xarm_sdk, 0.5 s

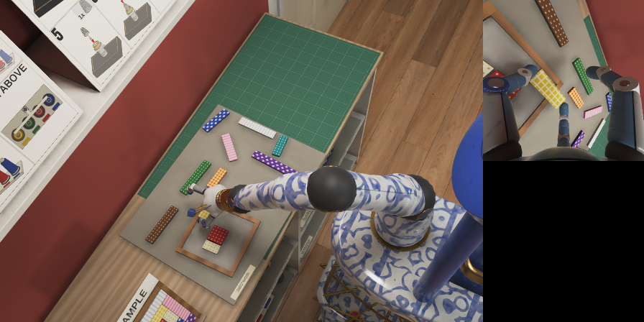R 589 184 85, 64 -5 -77, 33 -89 33, 85, tips 0 -53 146, 41 24 146, -43 26 146. Base. Camera 60 632 1447, 31 -39 -86, -87 -49 -9
arm.set_servo_cartesian([589.0, 184.1, 85.3, 157.1, -33.4, 33.4])
arm.set_gripper_position(509)
arm.move_thumb(0.0, -53.4, 146.3)
arm.move_index(41.4, 23.7, 146.3)
arm.move_middle(-43.3, 26.2, 146.3)
base.move(0.0, 0.0, 0.0)

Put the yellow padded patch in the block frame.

arm.set_servo_cartesian([502.9, 239.8, 67.4, 156.8, -32.9, 40.5])
arm.set_gripper_position(495)
arm.move_thumb(0.0, -51.6, 146.2)
arm.move_index(41.1, 24.1, 146.3)
arm.move_middle(-42.0, 24.2, 146.2)
